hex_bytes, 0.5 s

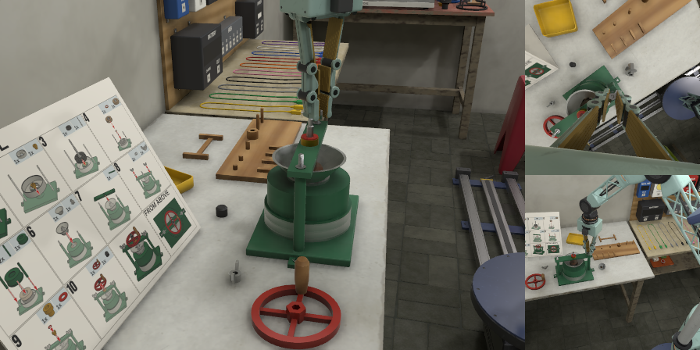R 97 322 974, 0 100 0, 82 0 57, 16. Camera 517, 0 43 90, 100 1 0

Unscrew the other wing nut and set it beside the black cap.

86A7836218077FD854FFF
